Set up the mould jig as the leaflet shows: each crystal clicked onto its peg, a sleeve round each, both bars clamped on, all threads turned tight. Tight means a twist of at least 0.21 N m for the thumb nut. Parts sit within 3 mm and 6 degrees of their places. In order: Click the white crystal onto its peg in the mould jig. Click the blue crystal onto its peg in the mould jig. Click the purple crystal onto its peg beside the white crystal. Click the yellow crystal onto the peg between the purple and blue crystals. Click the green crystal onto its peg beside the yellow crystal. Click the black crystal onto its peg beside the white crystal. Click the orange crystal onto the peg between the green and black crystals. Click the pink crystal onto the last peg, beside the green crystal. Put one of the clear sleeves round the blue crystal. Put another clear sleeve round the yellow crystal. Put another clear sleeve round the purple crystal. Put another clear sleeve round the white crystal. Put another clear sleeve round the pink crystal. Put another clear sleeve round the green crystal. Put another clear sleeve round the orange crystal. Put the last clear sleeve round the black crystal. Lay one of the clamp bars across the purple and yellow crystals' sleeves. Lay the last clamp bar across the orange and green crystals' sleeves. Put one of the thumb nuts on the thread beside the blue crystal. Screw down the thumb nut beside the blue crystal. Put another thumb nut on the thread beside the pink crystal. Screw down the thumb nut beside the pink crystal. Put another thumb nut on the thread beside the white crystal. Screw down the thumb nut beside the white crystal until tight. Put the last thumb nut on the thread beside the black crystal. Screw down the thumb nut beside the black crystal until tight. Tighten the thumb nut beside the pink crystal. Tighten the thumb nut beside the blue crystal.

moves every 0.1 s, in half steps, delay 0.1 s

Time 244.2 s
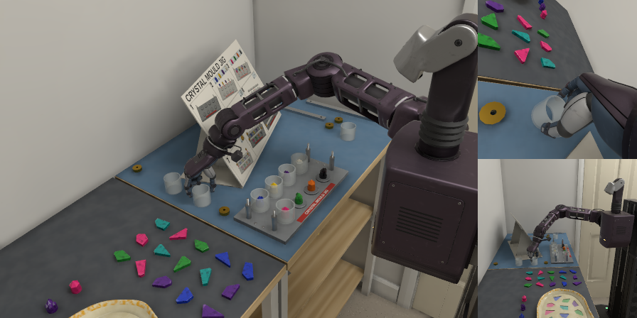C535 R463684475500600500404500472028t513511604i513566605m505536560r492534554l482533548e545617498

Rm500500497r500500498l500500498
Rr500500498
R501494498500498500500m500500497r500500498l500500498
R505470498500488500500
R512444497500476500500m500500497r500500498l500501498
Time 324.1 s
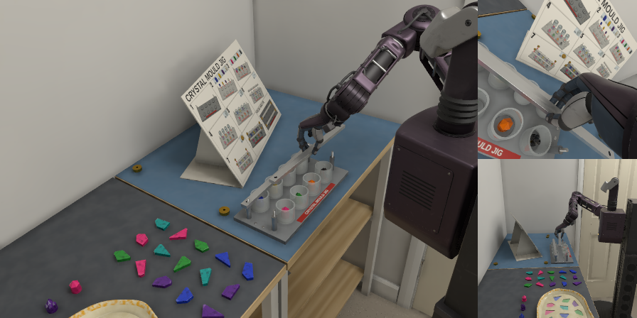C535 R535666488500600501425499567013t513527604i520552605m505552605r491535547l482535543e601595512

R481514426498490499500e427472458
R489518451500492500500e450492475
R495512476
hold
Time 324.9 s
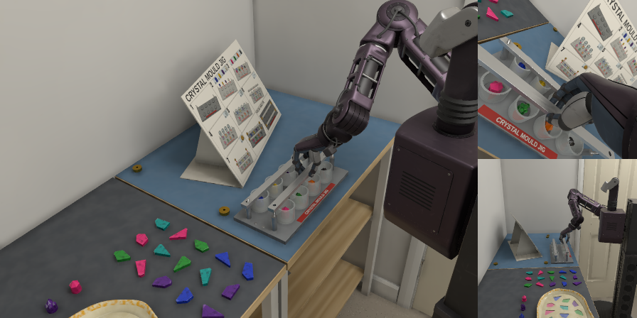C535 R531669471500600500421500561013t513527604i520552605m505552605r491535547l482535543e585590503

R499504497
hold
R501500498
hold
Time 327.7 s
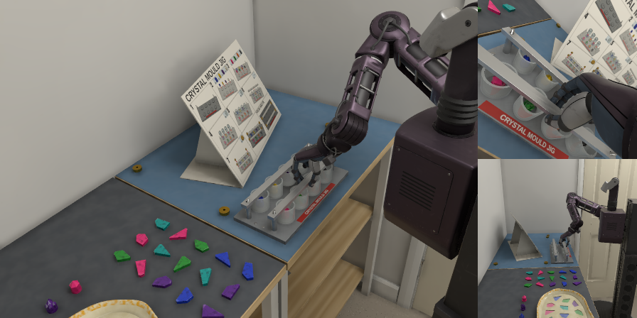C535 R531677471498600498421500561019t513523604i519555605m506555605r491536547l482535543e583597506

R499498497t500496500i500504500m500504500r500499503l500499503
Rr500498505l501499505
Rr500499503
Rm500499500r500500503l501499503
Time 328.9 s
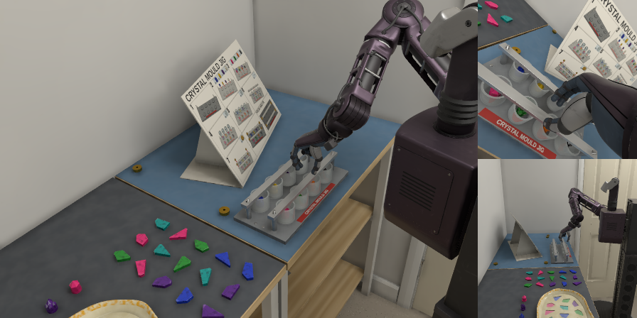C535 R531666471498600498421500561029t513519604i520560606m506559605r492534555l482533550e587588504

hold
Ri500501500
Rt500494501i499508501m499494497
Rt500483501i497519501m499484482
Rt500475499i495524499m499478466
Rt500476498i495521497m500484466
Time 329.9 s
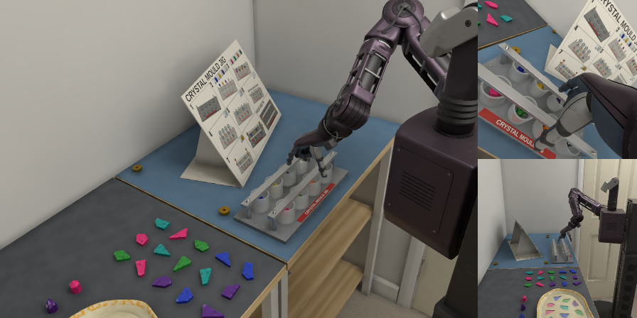C535 R531666471498600498421500561060t512490603i514589604m505537565r492534556l482533550e587588504

hold
hold
B500501507
B500503518
B500504532
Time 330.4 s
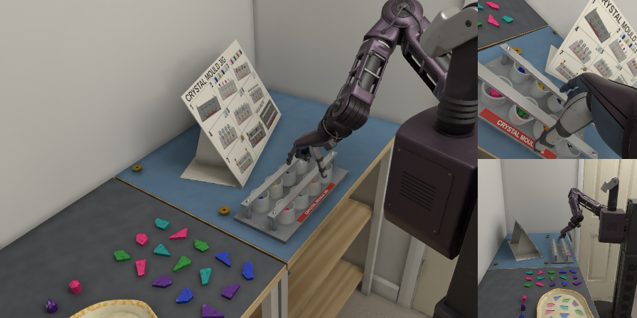C535 R530666471498600498420500560061t513489603i512589603m505537563r492534556l482533550e587588504

B500506544
B500508554
B499509564
B499510571
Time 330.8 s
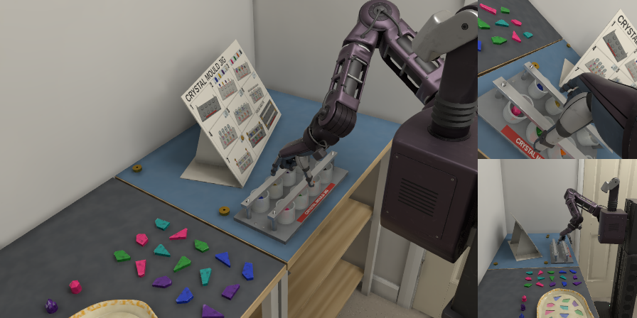C535 R519666459499600497412500548061t513489603i512589603m505537563r492534556l482533550e573588501

B499511575
B499511577
B499510576
B500510574
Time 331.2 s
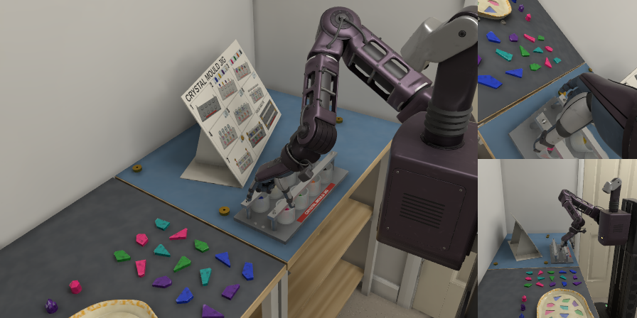C535 R505666438500600497404500527061t513489603i512589603m505537563r492534556l482533550e549588491

B500510569
B499509561
B499507552
B500506541
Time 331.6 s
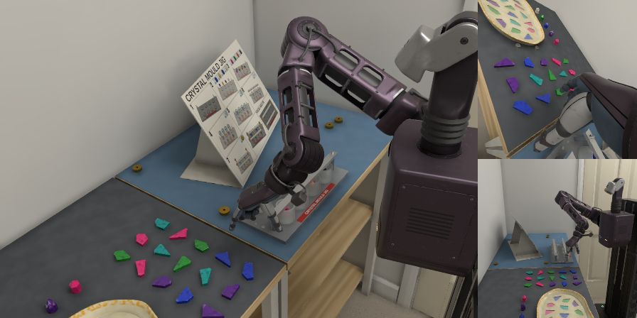C535 R496666418500600497400500508061t513489603i512589603m505537563r492534556l482533550e529588477

B500504529
B500502516
B500501508
B501501512
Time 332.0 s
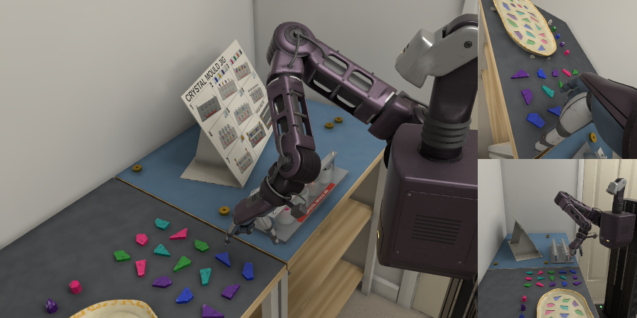C535 R495666409500600497400500501061t513489603i512589603m505537563r492534556l482533550e521588470

B502503524
B503504537
B504506549
B505507560
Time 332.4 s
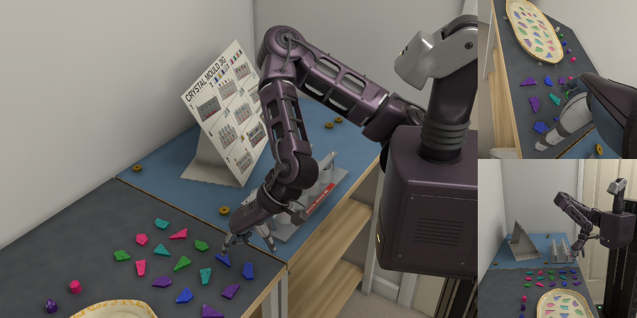C535 R493666401500600497400500492061t513489603i512589603m505537563r492534556l482533550e515588465

B505508567
B506509573
B506509576
B506509579
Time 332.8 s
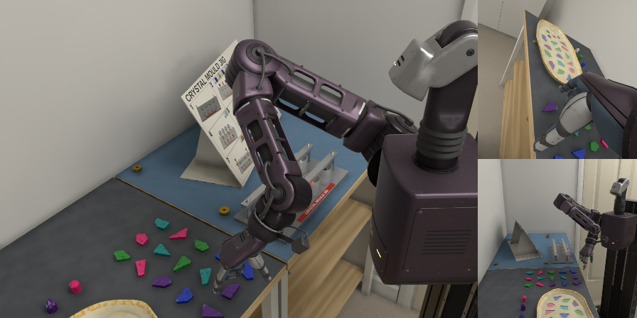C535 R490666379501600497404500473061t513489603i512589603m505537563r492534556l482533550e500588447

B505509576
B505509571
B505508566
B505507558
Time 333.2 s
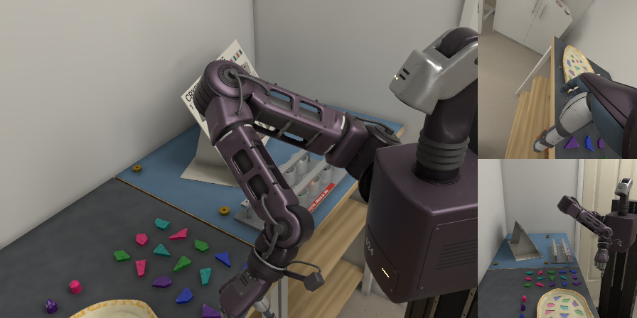C535 R492666356502600498412500452061t513489603i512589603m505537563r492534556l482533550e486588424

B504505548
B503504536
B502503522
B501501510
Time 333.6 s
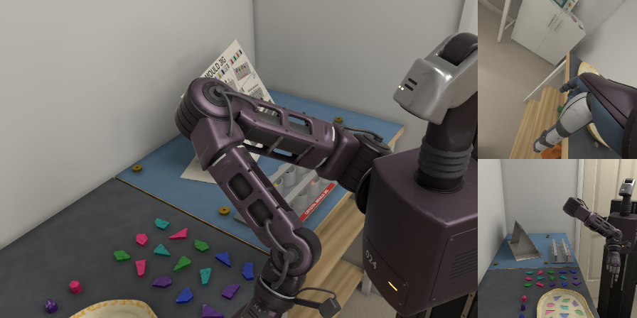C535 R495666342502600498419500441061t513489603i512589603m505537563r492534556l482533550e481588407

hold
hold
hold
hold
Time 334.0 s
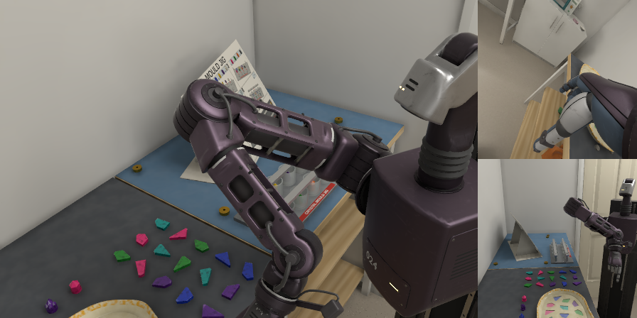C535 R495666341502600498420500441061t513489603i512589603m505537563r492534556l482533550e480588405

hold
hold
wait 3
R478500519498510499500t500506501i500495501
R453500540495522498500t500516501i500482502
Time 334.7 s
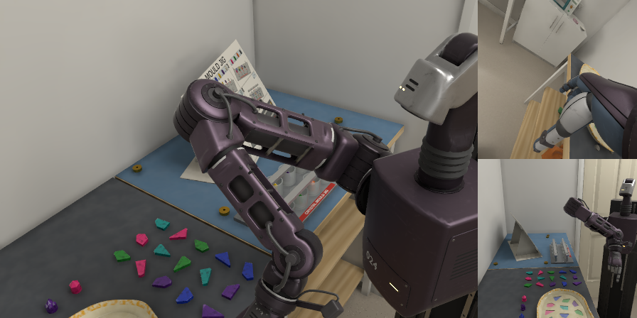C535 R495666342502600498419500441061t513489603i512589603m505537563r492534556l482533550e480588405

R434500560494530495500t500516501
R423500568492534494500t500513500i500486500e499512596
R420500571491536496500t500512500i500489500
R419498573492538499500t500506500i500496500
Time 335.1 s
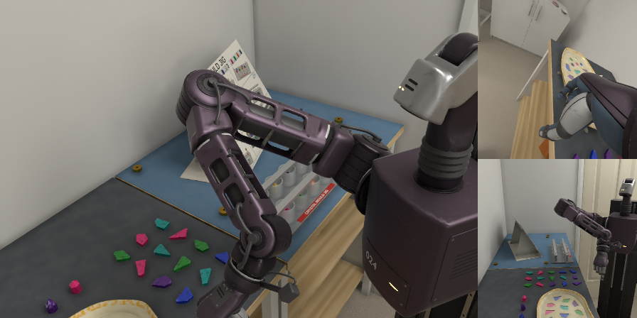C535 R480666354505600491408501460035t513506604i512570605m505537563r492534556l482533550e478591421

R423500573492538499500t500512499i501490499m500500498r500500498l500500499
R422500575492538499500t500503500i500497500m500500499r500501500l500500501e519522585
R426500576492538499500t500499500i500499500r500501500l500500501e522520578
R428498577491538500500t501506499i501493499r500500499l501500500e524534579
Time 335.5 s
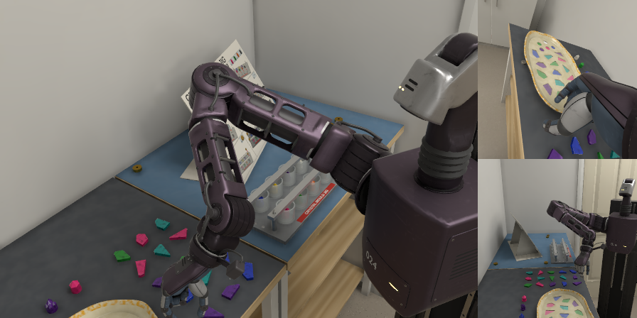C535 R463666370503599484401501486021t513516604i513562605m505537561r492534555l482533550e481596441

R429500580490538502500t500500501i500501500m500500501r500499500e525546577
R430500583490538502500t500501500
R431500585490538502500r500500501
R435500585490538502500
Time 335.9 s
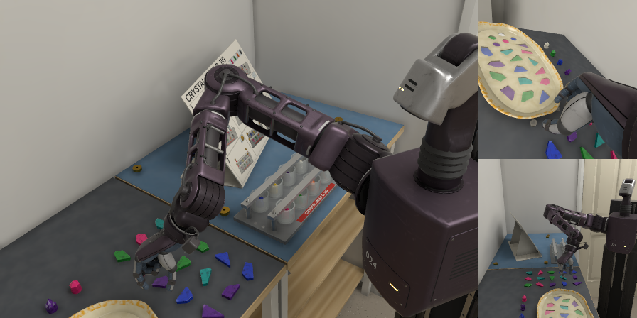C535 R448666387497597476401501514021t513516605i513563605m505537562r492533555l483533550e486603456

R441500587492538503500t500499500
R444498591492538503500
R447498593491536505500
R450500596491538505500
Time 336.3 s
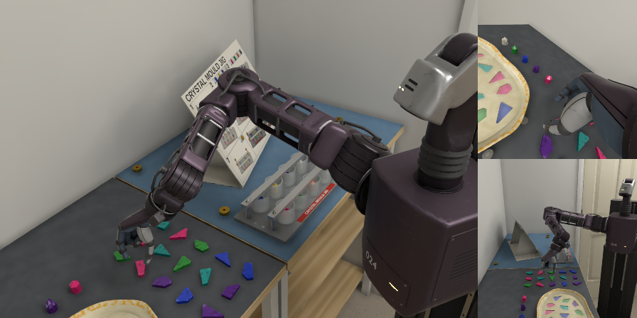C535 R435666405489595471408501540023t513515604i513564605m505537562r492534556l483533550e493610467

R455500596493538506500
R459500596492538507500
R463500597494538508500
R466500599494538508500
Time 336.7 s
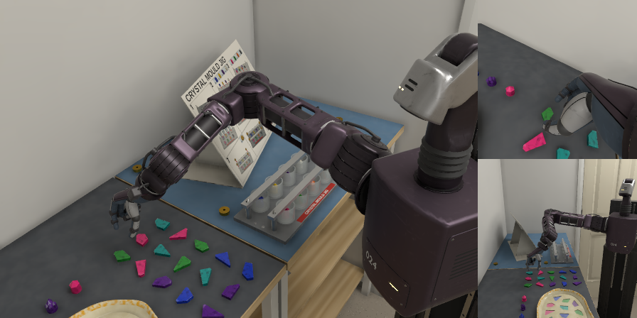C535 R425667426477593470422501563023t513515604i513564605m505537562r492534556l483533550e499615474

R471498603494538508500
R476500603494536508500
R480500603494536508500
R484500605496538509500
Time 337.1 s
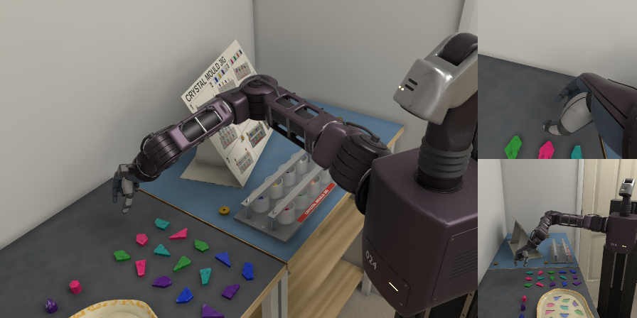C535 R418667448465590473441501581023t513515604i513564605m505537562r492534556l483533550e504619478

R486498604496538509500
R488498604498538510500
R490500605498538510500
R493500604498538510500
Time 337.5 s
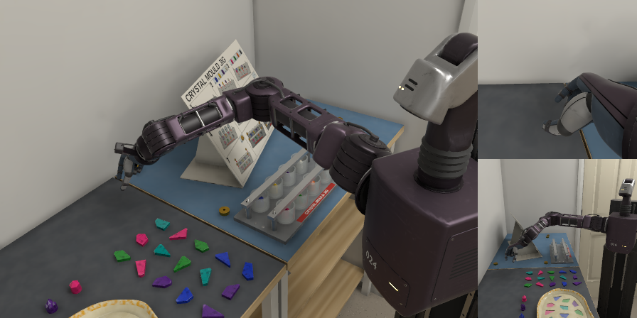C535 R415666471453586481465501594023t513515604i513564605m505537562r492534556l483533550e507622480

R494498605498538510500
R496500606500538511500
R497500604501538512500
R498504602501538512500
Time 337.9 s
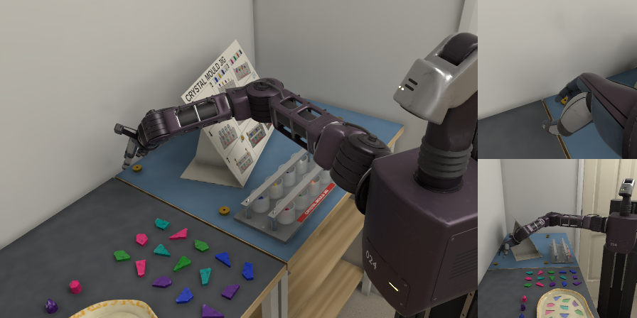C535 R413667494443582494492501600023t513515604i513564605m505537562r492534556l483533550e508623481

R498522591502536510500
R499542576502534510500
R499552546503528508500
R500548520502522505500
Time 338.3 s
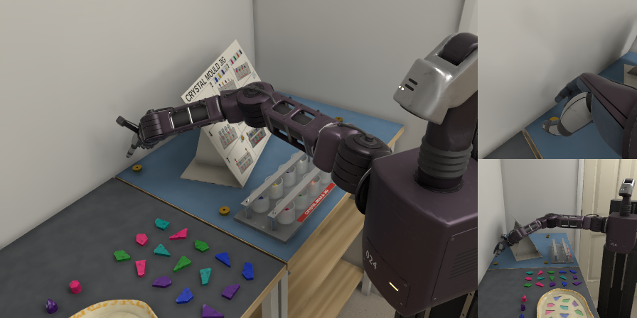C535 R413673513438578510517501599023t513515604i513564605m505537562r492534556l483533550e503624478

R501530503501512503500
R503512497
hold
hold
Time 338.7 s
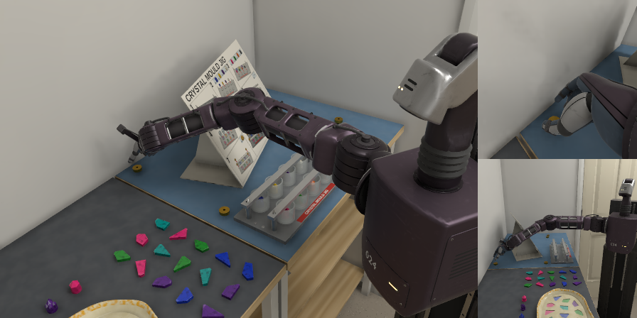C535 R413678514438577514524501597023t513515604i513564605m505537562r492534556l483533550e499626474

hold
hold
R499496497
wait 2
R502498496
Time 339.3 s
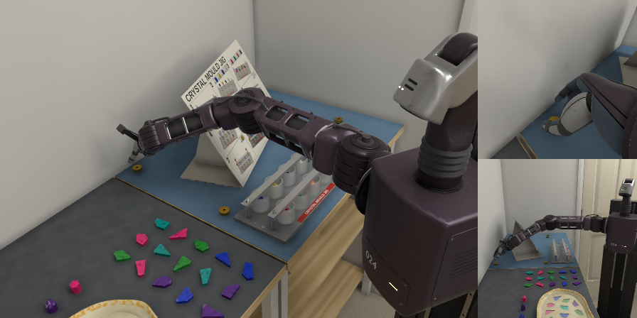C535 R412678514438577514524501597023t513515604i513564605m505537562r492534556l483533550e499626474

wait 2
R503512499
R504526500
R505540498
R503544497
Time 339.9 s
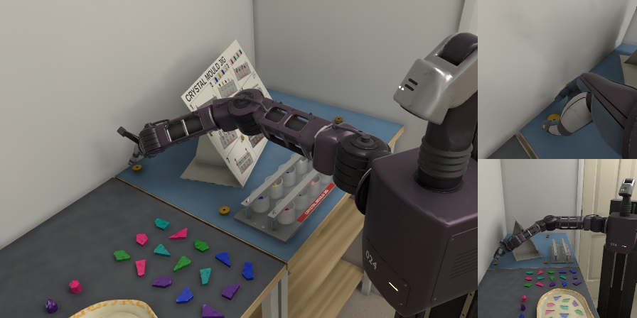C535 R412681514438577514524501597023t513515604i513564605m505537562r492534556l483533550e498627474

R503540499
R501530498
R503516499
R503504497
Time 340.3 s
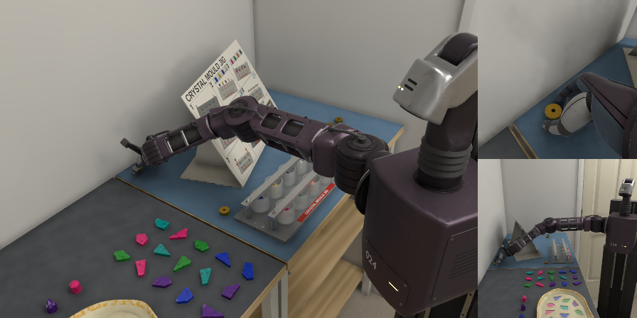C535 R413689514438577514524501597023t513515604i513564605m505537562r492534556l483533550e496630472

hold
Rt500505500i500496500
hold
Ri500496500
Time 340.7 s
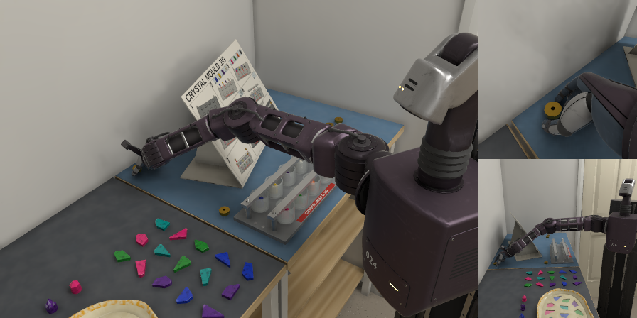C535 R413690514438577514524501597022t513515604i513563605m505537562r492534556l483533550e496631471

Rt499504500i499496500
Rt499504500i499496500
Rt499504500i499496500
Rt500504500i500495500
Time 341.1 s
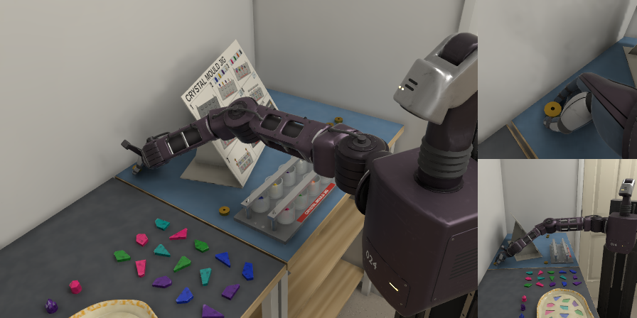C535 R413690514438577515524501597015t513521605i513560605m505537562r492534556l483533550e496630472

Rt499500500i500494500
Rt500502499i501496499
Rt500507498i501492498m500500499r500500499l500500499
Rt501513497i501489497m500500497r500500497l500500498
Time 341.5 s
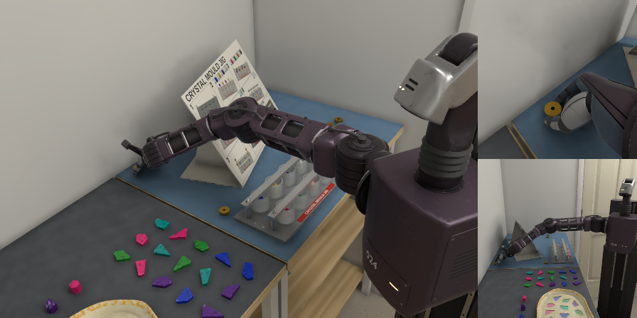C535 R413690514438577515524501597013t513521605i513558606m505537562r492534556l483533550e496630472

Rt501511497i501491497
Rt501509498i501492498m500500497l500500498
Rt501510498i501491498m500500497r500500498l501500498
Rt500506499i500495499r500500498
Rt500505499i500496499m500500497r500500498l500500498
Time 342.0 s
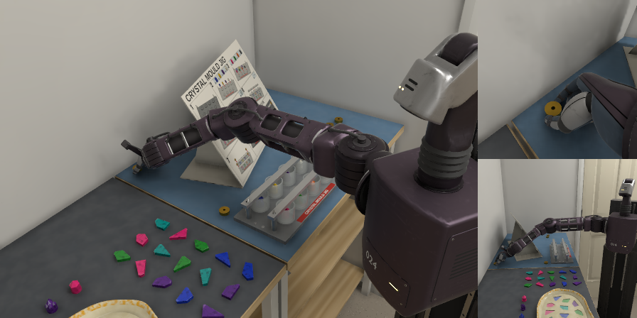C535 R413690514438577514524501597012t513523604i513557605m505537559r492534552l482533547e496630471

Rt500506499i500494499r500501498
R501494498t500508498i501492498m500500498l500501499
R500468496500494500500t500509498i501491498m500500498r500501498l500501499
R500436491499486502500t501508498i502492498l500501499
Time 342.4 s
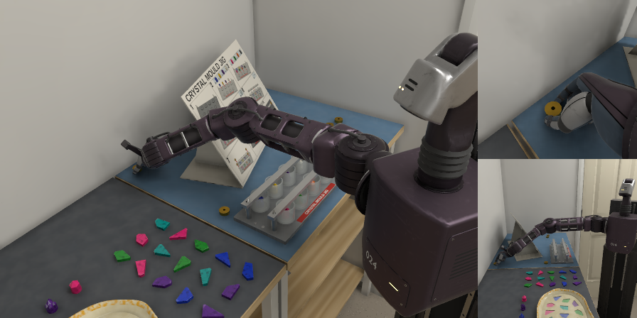C535 R413690514438577514524501597012t513523604i512557605m505537556r492534550l482533545e496630472

R499410478499480502500t501505499i501496499m500501499
R495404458502478501500i501495499r499501500
R487418433502476501500t501507498i500494498m500500501
R480442412500476500500t501508498i501492498r500501499l500501500
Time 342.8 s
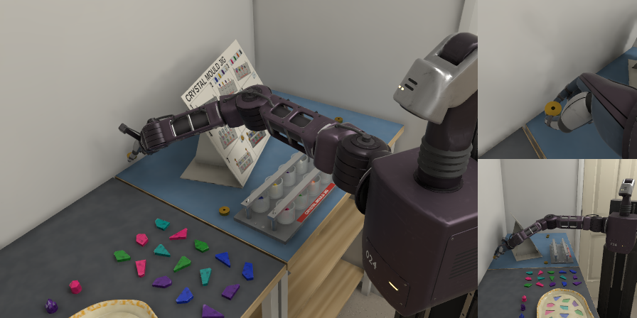C535 R412674509436577507512501599012t513523604i513558605m505537554r492535549l482534544e503625478

R479468396500474500500t501509498i501491498m500500499l500501499
R479488390500474500500t501510498i501490498
R481498386499476502500t501511497i501488497r500501499e484492486
R486500386497476501500t501509498i501490498e481488485
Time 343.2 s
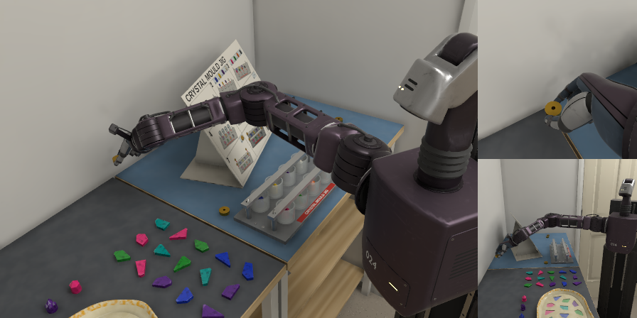C535 R408666489436577496494500600012t513523604i512557605m505537554r492536548l482535543e504624478

R489498388500476500500t501508498i502492498
R494498387500474500500t501507498i501493498
R498498387500474500500t501505499i501494499
R503498387498476499500t501504499i501495499m500500501r500499501l500500501
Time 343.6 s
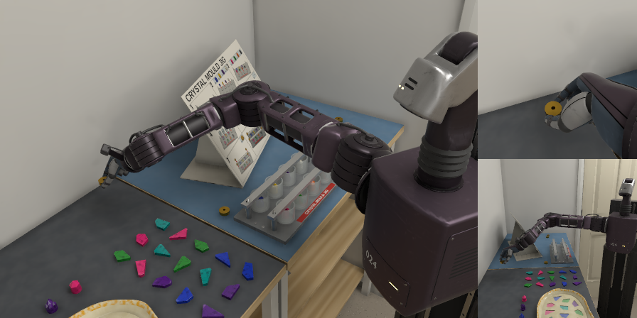C535 R405666465437576484476501597012t513523604i513557605m505538553r492536548l482535543e500622475

R507498387498476499500i501495499m500500502
R513500388500476500500e479492479
R520498388500474500500t500505499r500500501l501499501e479490479
R523498390500474500500e480490480
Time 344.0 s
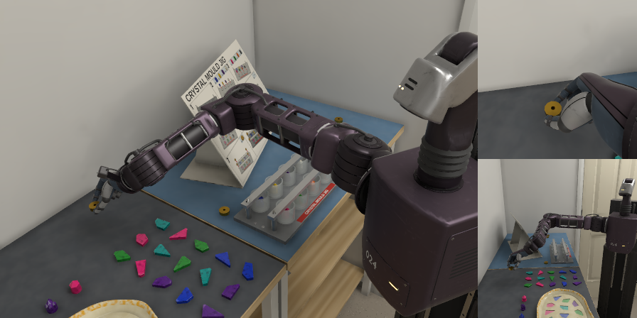C535 R406666442441576474460501592013t513522604i513557605m505537555r492535549l482535544e495621471

R527500391500474500500
R531500393500476500500
R534498390500476500500
R538496392500476500500e475490469
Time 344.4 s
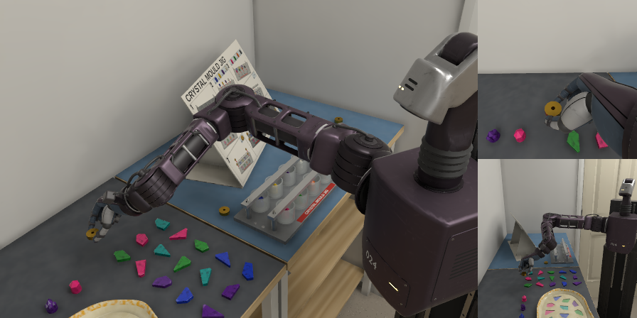C535 R412666419447577464444501583013t513522604i513557605m505538555r492536549l482534545e490620466

R537498398498476499500
R536498405498478499500
R531500422500482500500
R524498443500486500500
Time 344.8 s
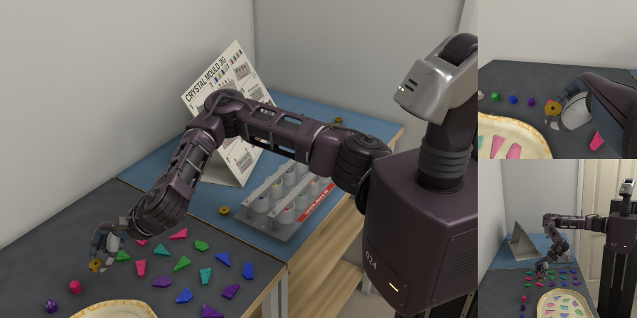C535 R419666397454576455431501572013t513522604i513557605m505538555r492536549l482534545e485619459

R514498469
R507498490
R503498499500498500500
hold
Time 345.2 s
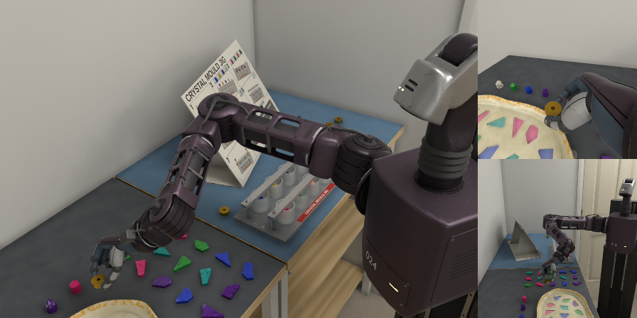C535 R422666389457577452427501568013t513522604i513557605m505538555r492536549l482534545e482619455

hold
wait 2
R502500501
hold
hold
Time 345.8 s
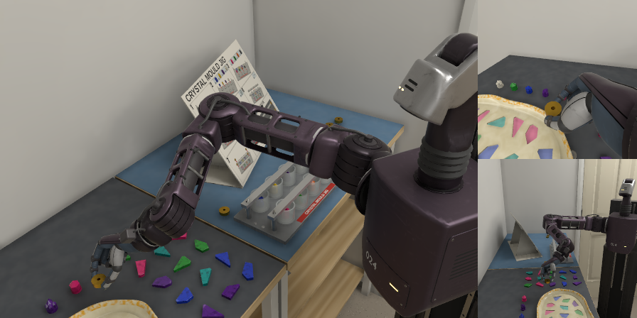C535 R422666389457577452426501567013t513522604i513557605m505538555r492536549l482534545e483619456

R503498499
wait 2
B499501497
B497503489
B495505476
Rt502505499m500499501 B492508463
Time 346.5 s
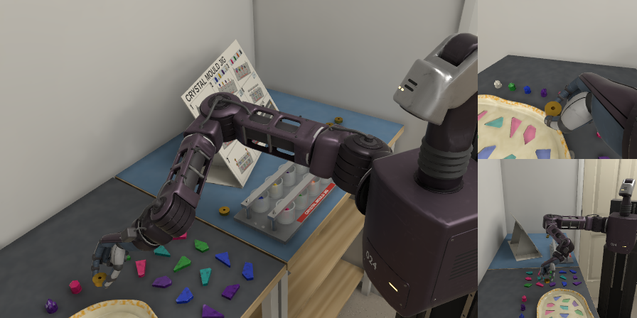C535 R423666391457577453427501568013t513522604i513557605m505538555r492536549l482534545e484619457

B490512451
B488515442
B486516434
B484517429
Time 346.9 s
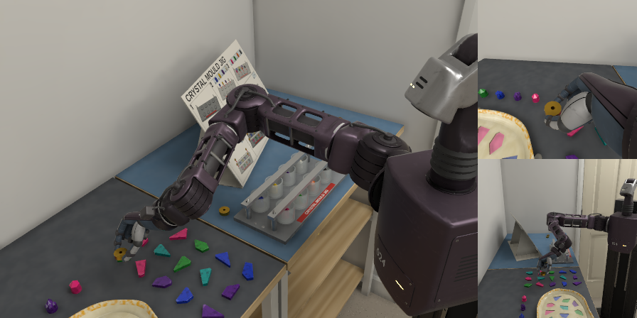C535 R431666409451577459437501578012t514522604i513557605m505537556r492536549l482534545e500619466

B484519423
B484520421
B484519422
B484518424
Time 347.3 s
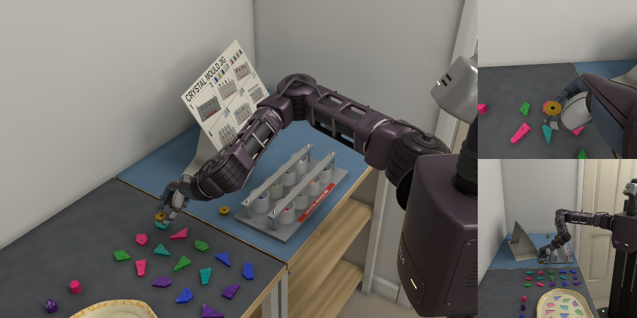C535 R449666435443576471456501590012t514522604i513557605m505536556r492536549l482534545e529619475

B485517429
Rt499506499i500496499 B487515437
B488513445
R499500497 B490511454
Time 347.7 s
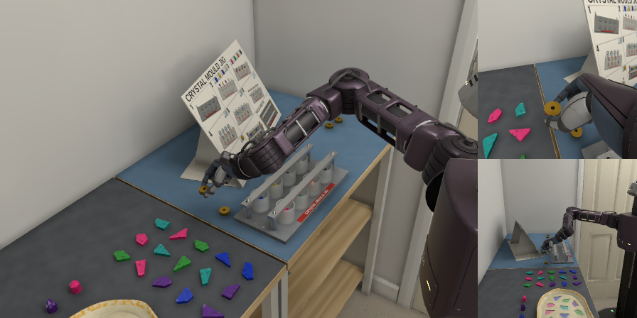C535 R472666456438576483475501597012t514522604i513557605m505536556r492536549l482534545e558619479

B493508467
B496505480
hold
hold
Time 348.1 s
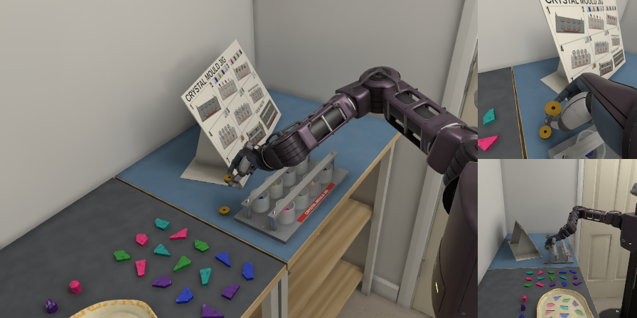C535 R484666464436576490486501599012t513523604i512558605m505537556r492536549l482534545e573619478

R496500500 B500500500
R478498510
R457498522
R436502535
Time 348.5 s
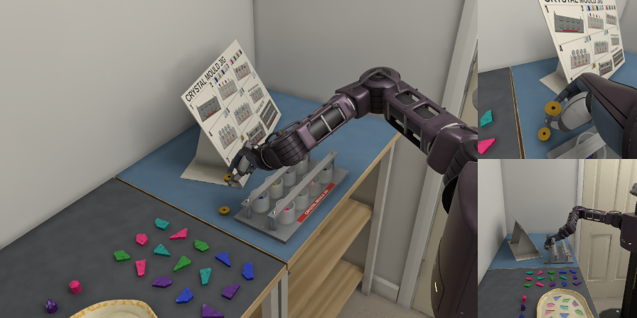C535 R483666466436577490486501599012t513523604i512558605m505537556r492536549l482534545e572619477

R424510542t501506499i501493499e450504480
R427532540t501507498i501492498m500501499e449512477
R442556531t501508498i501491498m500501498r500500499l500501499
R462576520t501509498i501490498r500500498
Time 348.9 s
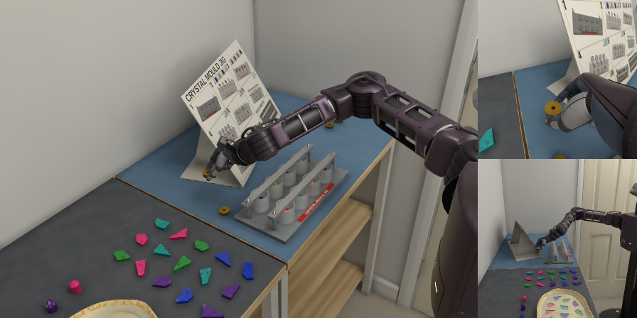C535 R468669474437577490486501599012t513523604i512558605m505537556r492536549l482534545e563620473

R480580511502502501500t501511497i502489497m500500498
R492570503l500500499
R498552499i502489497m500500499e489524491
R501528498t501509497i501491498r499501499
